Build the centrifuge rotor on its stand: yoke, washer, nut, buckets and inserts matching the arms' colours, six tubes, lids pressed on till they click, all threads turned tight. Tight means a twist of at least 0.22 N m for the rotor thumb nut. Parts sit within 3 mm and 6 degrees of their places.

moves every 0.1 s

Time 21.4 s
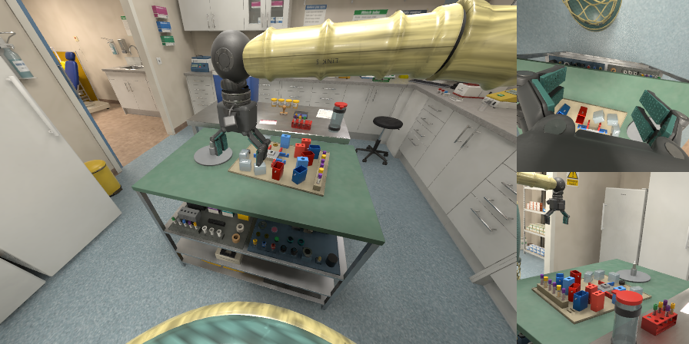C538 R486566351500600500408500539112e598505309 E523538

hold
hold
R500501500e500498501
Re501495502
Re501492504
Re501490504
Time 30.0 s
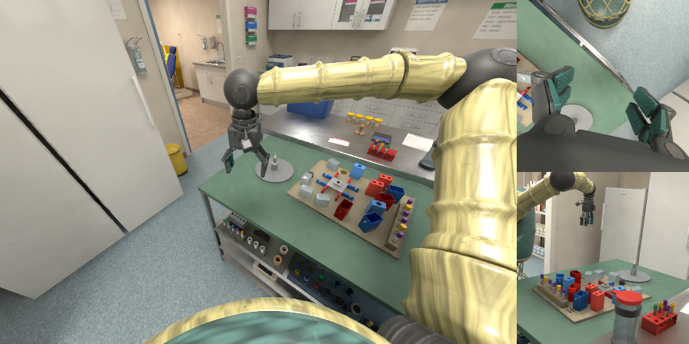C539 R491585357499600500402499518096e609522348 E488540

R551499524500508499500
R551500524500508499500
R551500524501508499500e541519479
R551500525501507499500
R551499525500507499500
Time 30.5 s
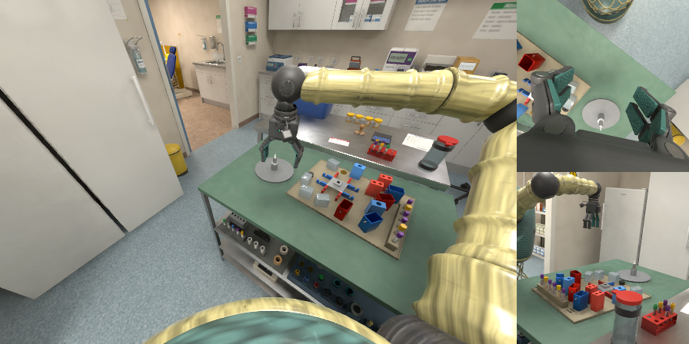C539 R519585370499600500405499531096e632531337 E488540

R551499525500508499500
R551500524500508499500
R551499524500508499500
R551499524501508499500
R551501525501508499500e523518480
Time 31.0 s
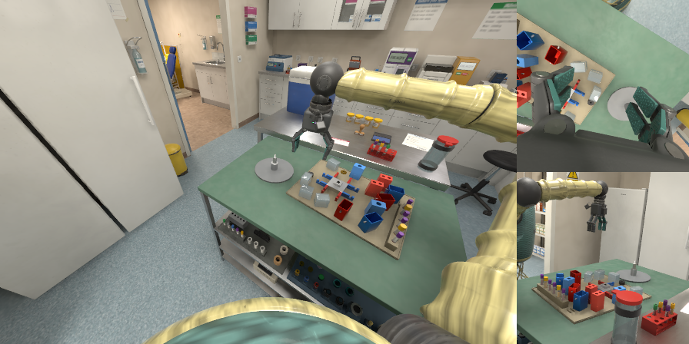C539 R547585383499600500411499545096e648540324 E488540

R551503525500508499500e520520483
R551507525500508499500
R550511524501508499500
R549515523501507499500
R546518522500507499500
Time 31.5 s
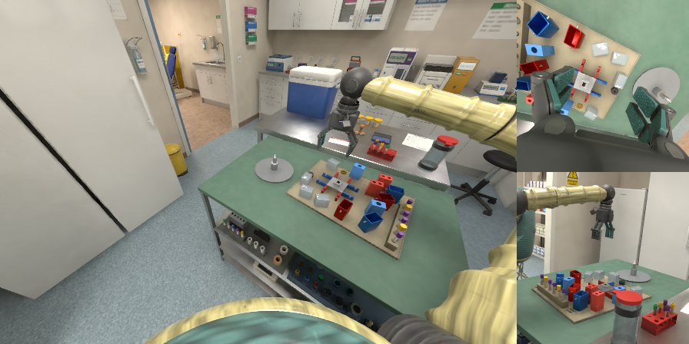C539 R574591396499600500418499557096e659550315 E488540

R542521521500507499500
R537523519501506499500
R532524515501505499500
R527525513501504499500
R521524511501503499500
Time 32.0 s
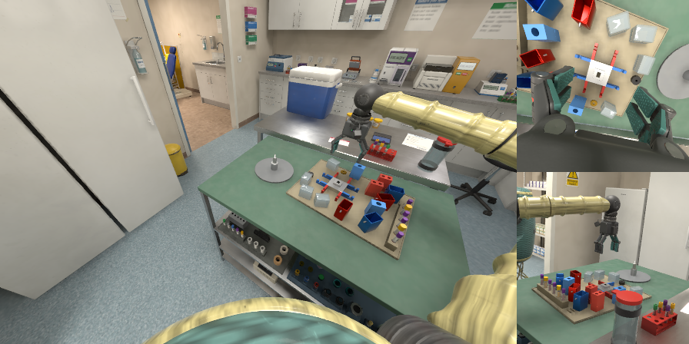C539 R592604405499600500424499565096e663557310 E488540

R516521508500502499500
R511517506500502499500
R506514503
R502509501
R500505500
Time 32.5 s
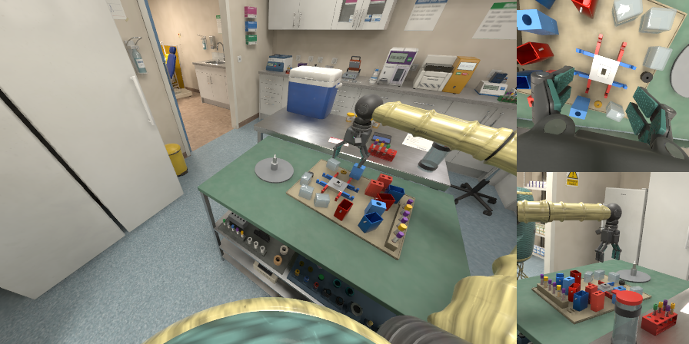C539 R596612407500600500426500567096e664560309 E488540

R499502500
R499501499
hold
hold
R499500500
hold
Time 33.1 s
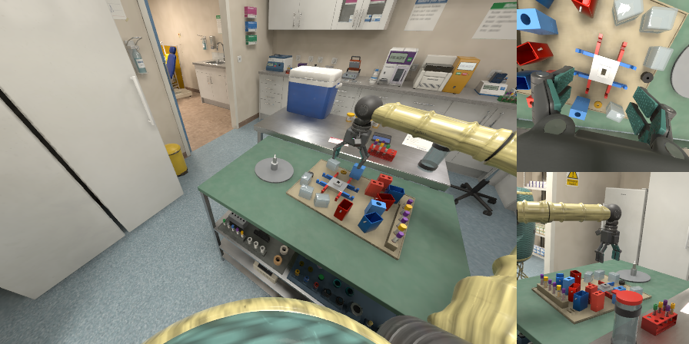C539 R596612407500600500426500567096e664560309 E488540

hold
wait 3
R499498499
hold
hold
hold
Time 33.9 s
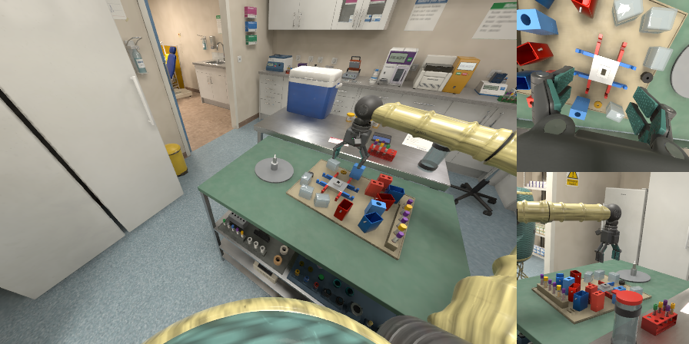C539 R596612407500600500426500567096e664560309 E488540

R498506501
R497514502
R498526501
R499534500
R500539499e501512501
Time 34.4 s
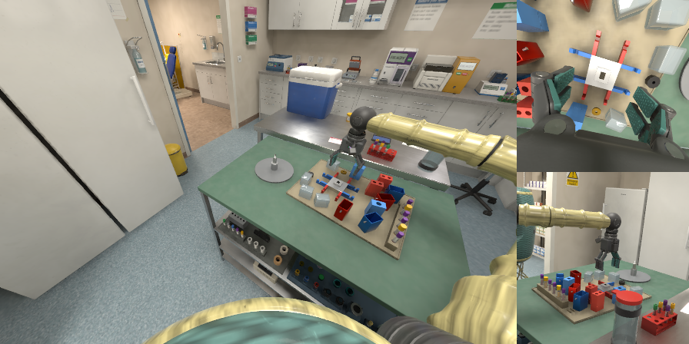C539 R596624408500600500426500567096e664562310 E488540

R500540499
R500541499
R499540499
R499538499
R499532500
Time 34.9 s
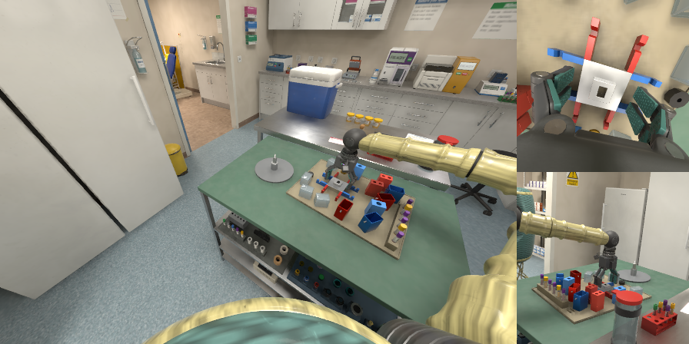C539 R596646408500600499426500567096e663566311 E488540

R500523499
R500514499
R499506499
hold
hold
hold
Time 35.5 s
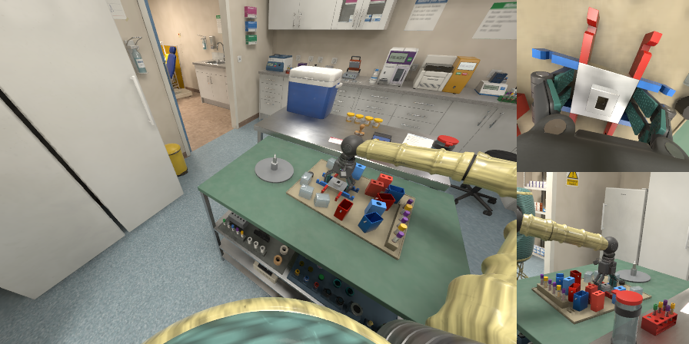C539 R596652408500600500426500567096e663567312 E488540

R500499500500499500476
hold
hold
hold
R499498500
R499493500
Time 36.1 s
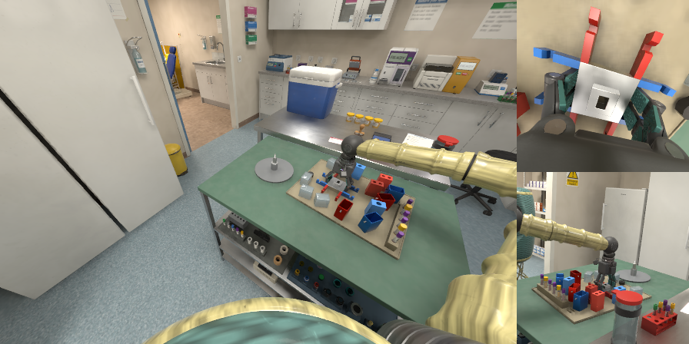C539 R596651408500600500425500566080e663567312 E488540

R498485500501501500500
R496471501501502500500
R494460501500503500500
R491452503500505499500
R488451504500507499500e496490505
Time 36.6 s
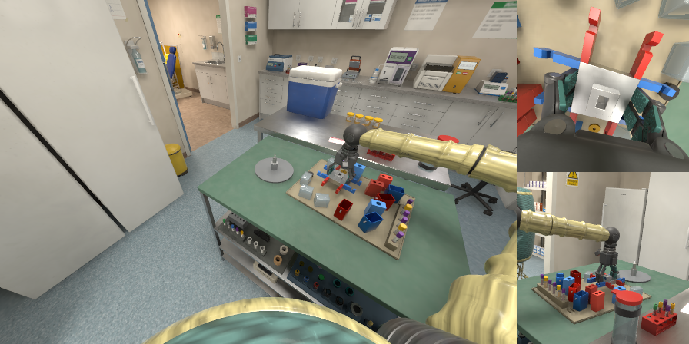C539 R594637408500600500428500570080e662564311 E488540

R484455505500509500500
R482462506500510500500
R481472508500512500500
R479483509500514500500
R476492509500515500500
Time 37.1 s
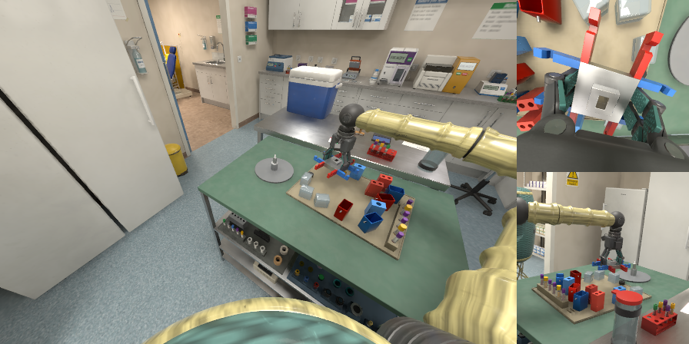C539 R585621412500600500445500583080e658558318 E488540

R473496510501516500500
R471497511501518500500
R470497511500518500500
R470497511500518500500
R471497511501518500500
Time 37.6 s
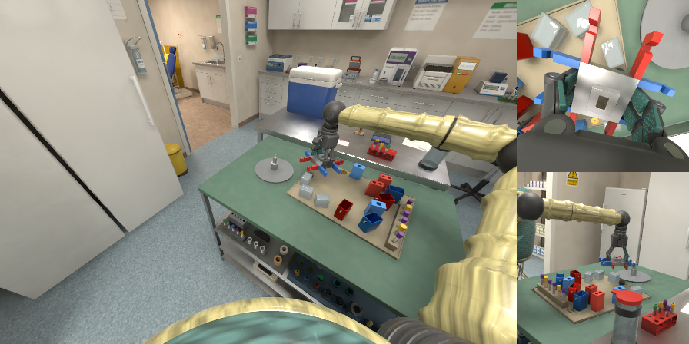C539 R570621418500600499475501597080e649553329 E488540

R471497511501519500500
R471497510501519500500
R471497511501518500500
R471497511500518500500e479496519
R471497510500518500500
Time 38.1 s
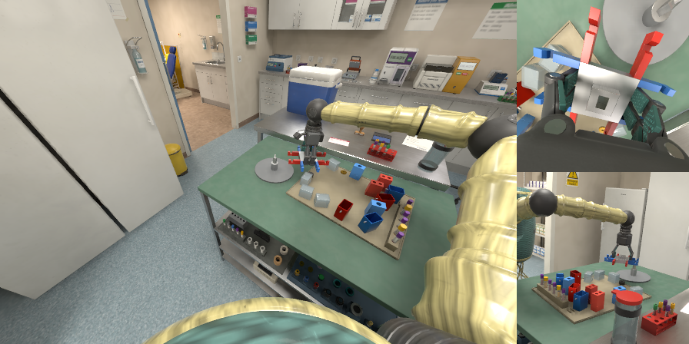C539 R555620425500600500510500599080e638549339 E488540

R471497511501518500500
R471496511501518500500
R471497510500518500500
R473498510500517500500
R476498509501516500500
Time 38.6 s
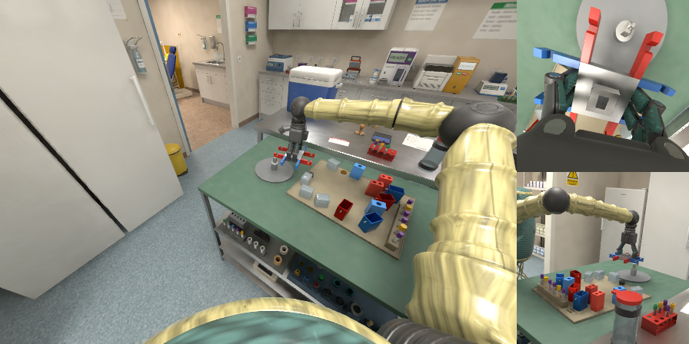C539 R540620431500600499543501590080e625546348 E488540

R479497508501514500500
R481496506501512500500
R484497506500510500500
R486497504500508500500
R489498503500507500500
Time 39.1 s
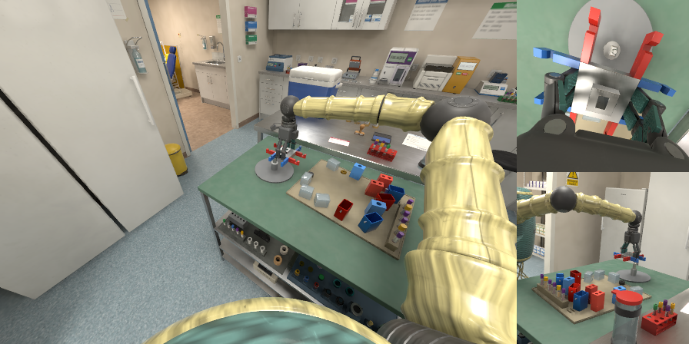C539 R530620434500600499562501578080e617544353 E488540

R491499502501505500500
R494501501501503500500
R497501500
R499501500
R499500500
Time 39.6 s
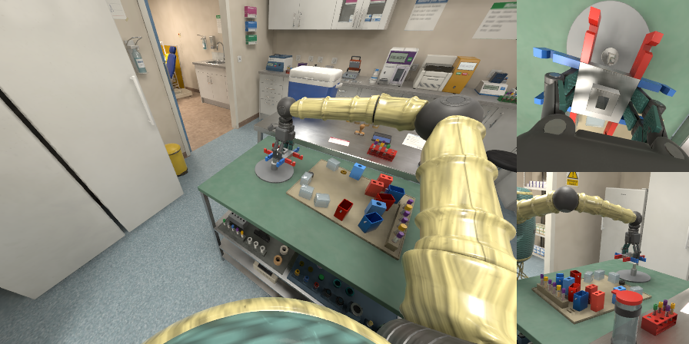C539 R528622435500600500566500575080e614544355 E488540

R499499499
hold
R500498499
hold
hold
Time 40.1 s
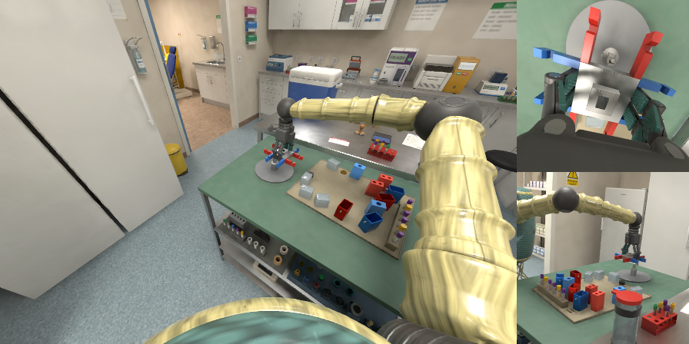C539 R528623435500600500566500575080e614545355 E488540

R499497499
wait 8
R498497500
R496497502500498500500
R494497504499496500500
R492497506499495500500
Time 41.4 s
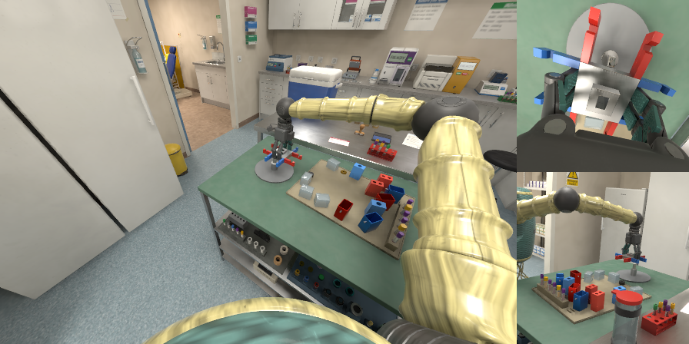C539 R527623437500600499564501577080e613545356 E488540

R490497508500494499500
R489498509500493499500
R489497510500493500500
R489497509500493501500
R491497508500494500500
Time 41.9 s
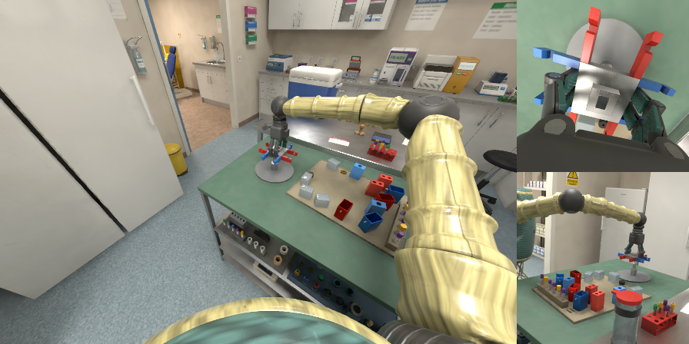C539 R521623442500600499554501584080e606546360 E488540

R492498506500495500500
R494503504501497500500
R497510501
R499514500500499500500
R500515500
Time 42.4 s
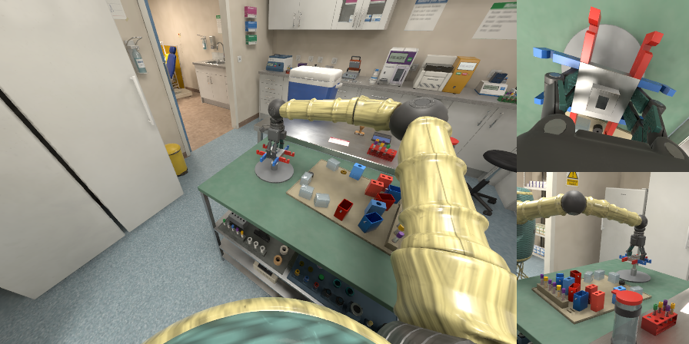C539 R519627444500600499549501587080e603548362 E488540

R500512499
R500507498500499500500
R499502499500498500500
R499504498
hold
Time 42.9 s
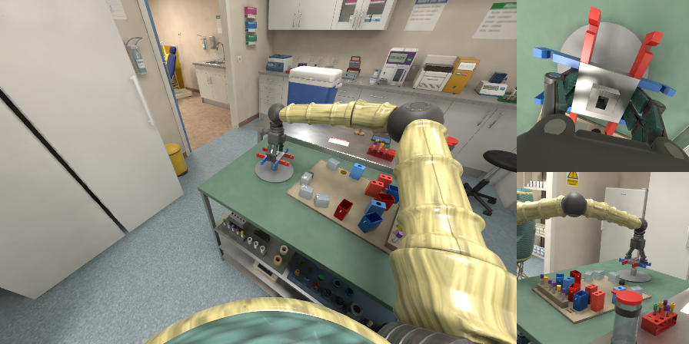C539 R519631444500600499547501588080e603550363 E488540

hold
R500500498
R499496498
R499495499500503500500
R499495499500505500500
R500498500500504500500
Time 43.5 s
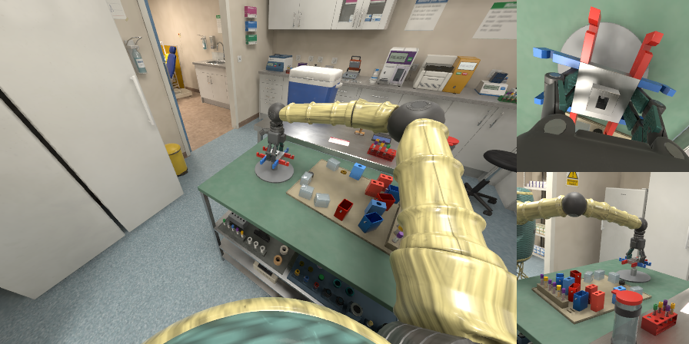C539 R519631444500600499551501586080e603549362 E488540

R500501500
R500502500
R499502499
R499503499
hold
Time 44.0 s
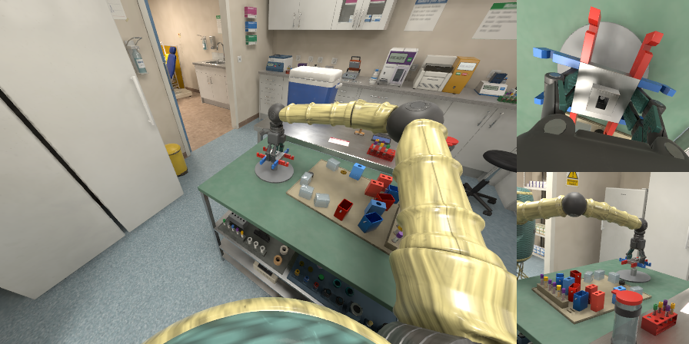C539 R519631444500600499552501585080e602550363 E488540

hold
R500499499
R500496499500499500500e502503500
R500495499500495500500
R499495499500491500500
R499497499500493500500
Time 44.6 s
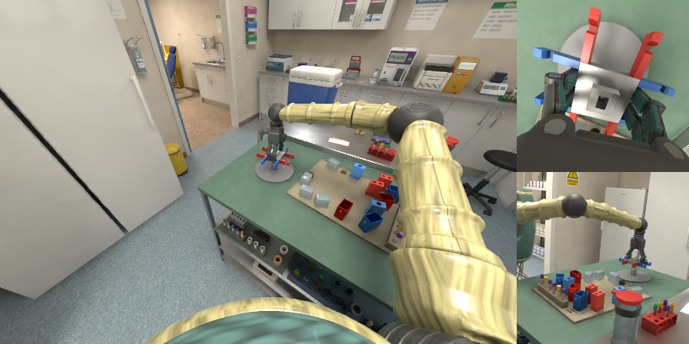C539 R519631444500600499545501589080e603551362 E488540

R499500499
R500501500
R500502499
R500503499
R500504499
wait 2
R500500499
R500497499
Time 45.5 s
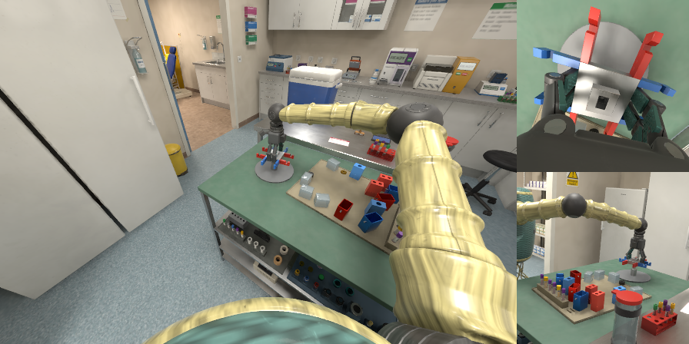C539 R519631444500600499544501590080e603551362 E488540

R500495500500502500500
R500495500500504500500
R500497500
R499500499
R499502499
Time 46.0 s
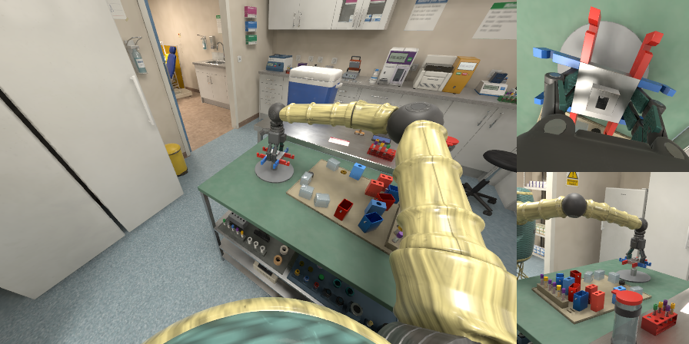C539 R519631444500600498547502588080e603551362 E488540

R500502500
R500503500
R500504500
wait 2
R500500500
R500496500
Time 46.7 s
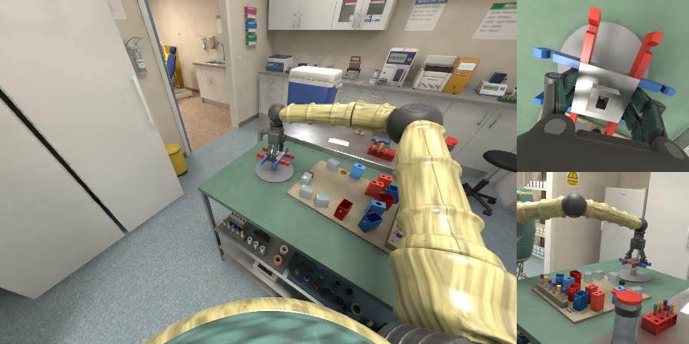C539 R519631444500600499547501588080e603551363 E488540

R501495498
R501495497
R500497497
R500500499
R499502500
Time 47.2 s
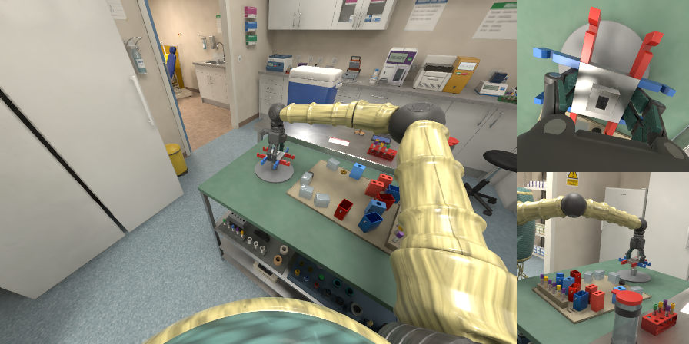C539 R520631444500600499547501588080e604550362 E488540

R499504500
R499505500
hold
R500506500
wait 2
R499502500
R499498500
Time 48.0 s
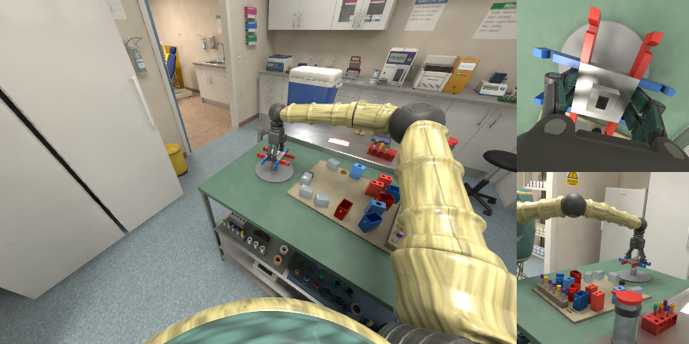C539 R520631444500600499547501588080e604551362 E488540

R497497501
R496497501
R496498500
R498500500
R499501499
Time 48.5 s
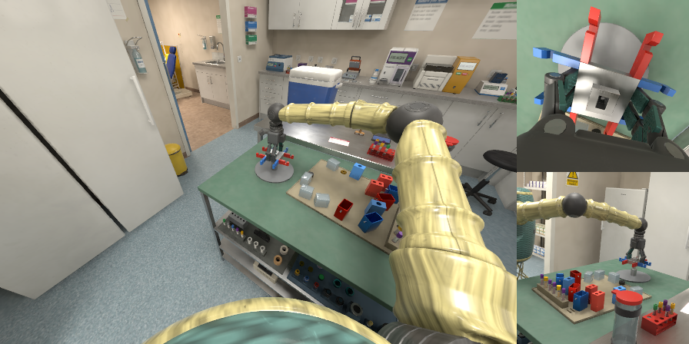C539 R519631444500600499547501588080e602550363 E488540

R499503499
R499504499
hold
R499504499
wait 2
R499500499
R499497499
R499495498
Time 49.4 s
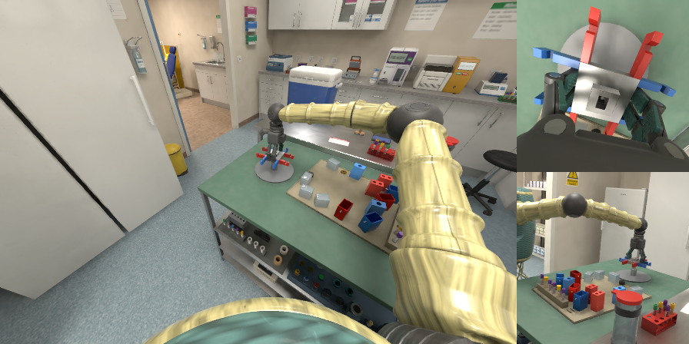C539 R519631444500600499547501588080e603550362 E488540

R499495497
R500497497
R500501498
R500502499
R499504499
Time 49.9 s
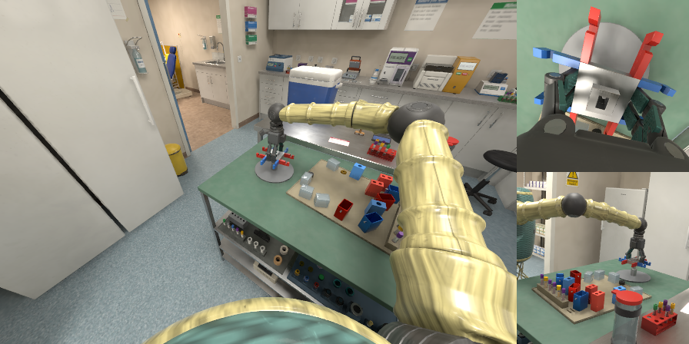C539 R519631444500600499547501588080e603550362 E488540

R499505499
hold
R500506499
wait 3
R500504499
R500496499
R500486499
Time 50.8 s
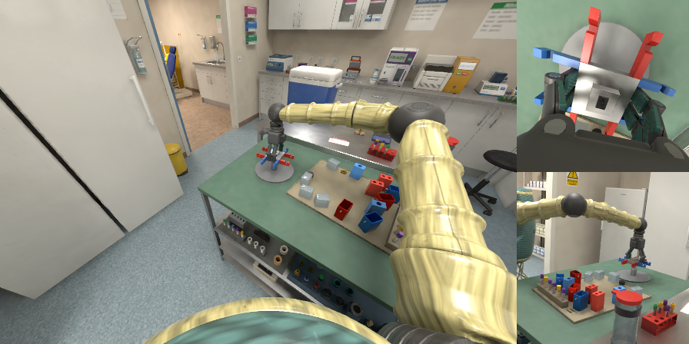C539 R519630443500600499547501588080e603550362 E488540

R499476499
R499473499
R499482499
hold
R500497500
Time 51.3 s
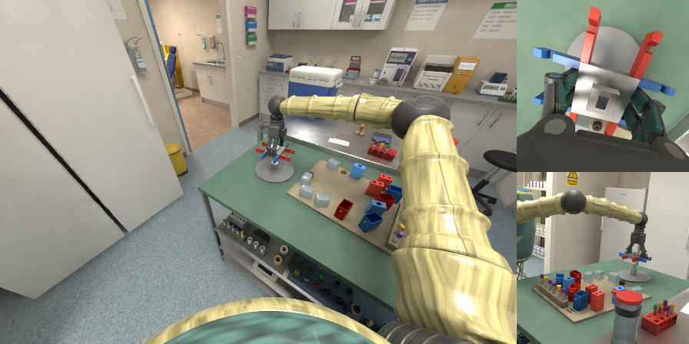C539 R519623443500600499547501588080e603546361 E488540

hold
hold
hold
hold
hold
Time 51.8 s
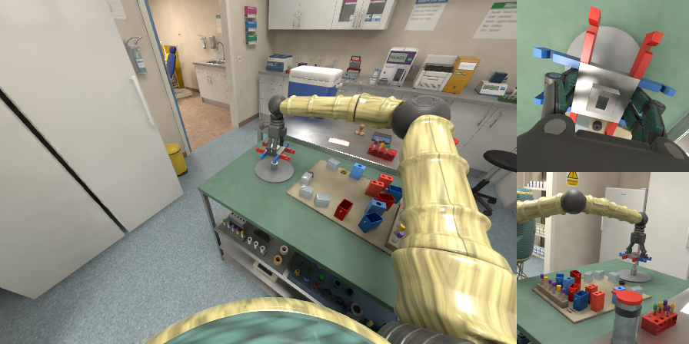C539 R519622443500600499547501588080e603546361 E488540

R506493496
R514489492
R523491487501500500500
R527497485
R522500489
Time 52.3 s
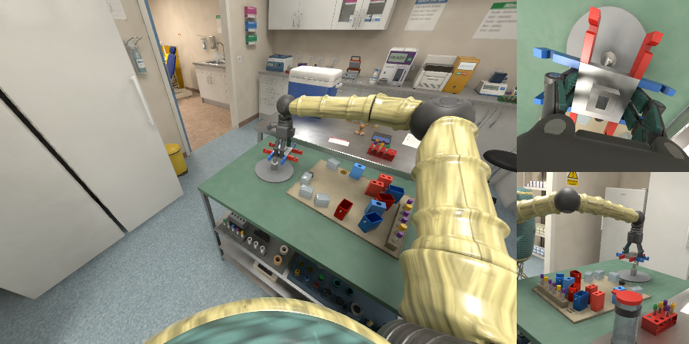C539 R529621438500600500547500588080e612545356 E488540

R512501494
R503502497
R500501498
hold
R500498499
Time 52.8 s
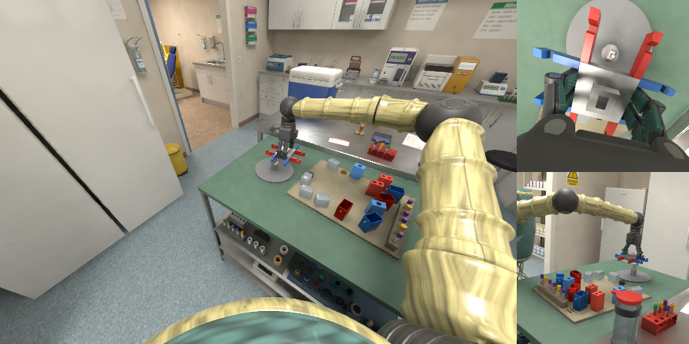C539 R531622437500600499547501588080e615546355 E488540

hold
hold
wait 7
R499493500
R499489500501498500500
R499490500501496500500
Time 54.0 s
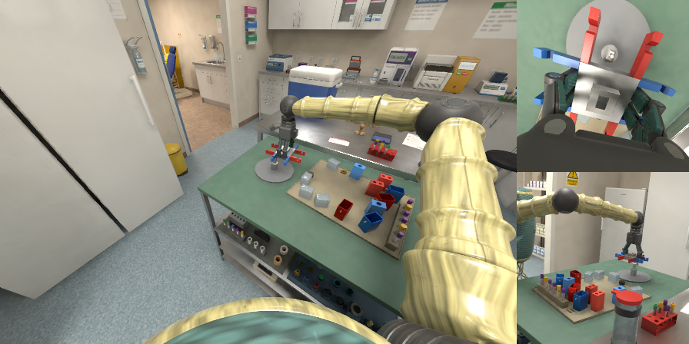C539 R531621438500600500546500589080e615545354 E488540

R499494501500495500500
R498497503499493500500
R498498504500491499500
R498498504500488499500
R498496504500487500500
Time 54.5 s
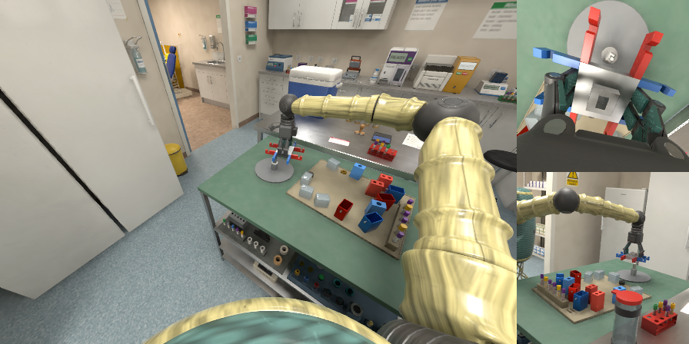C539 R531620439501600500532500595080e614546355 E488540

R497496505500485500500
R497497506500483500500
R497498507500482500500
R498497507500481500500
R498497507500481500500e496507504
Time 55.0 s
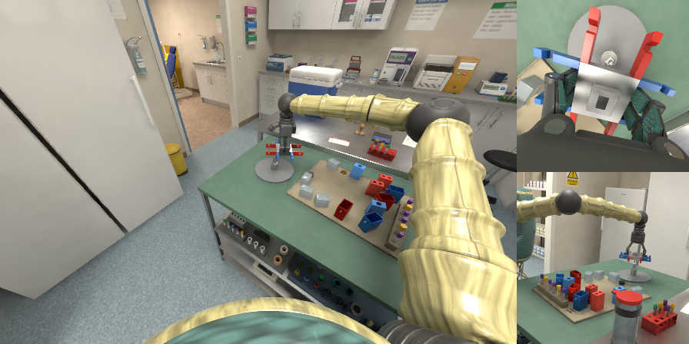C539 R530620443500600500500500600080e611547357 E488540

R497497507500481500500
R498498507500481499500
R497497507500481499500
R497497507500481500500
R497497507500481500500
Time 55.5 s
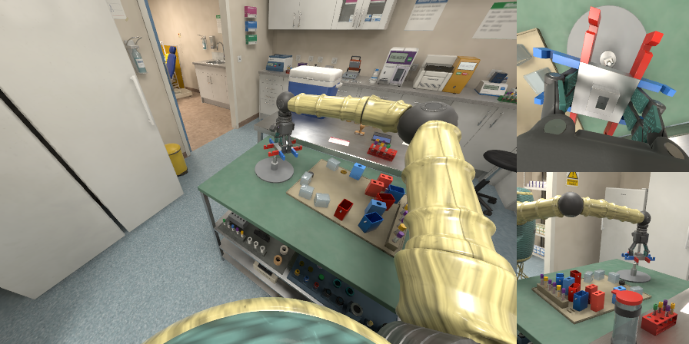C539 R528620448501600500464501593080e608550360 E488540

R498497507500481500500
R497497507500481500500
R497497507500482500500
R497497506500483500500
R498497505500485500500
